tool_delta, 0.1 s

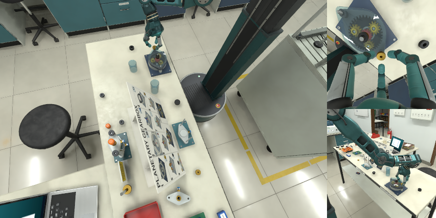R -14 686 685, 0 100 -1, -60 1 80, 35, tips 0 -26 153, 22 13 153, -23 13 152. Base. Camera 787, 6 93 37, 100 -6 0

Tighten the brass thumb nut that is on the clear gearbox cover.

R499500500500500501499t500501499i500499500m500500500 B500500500
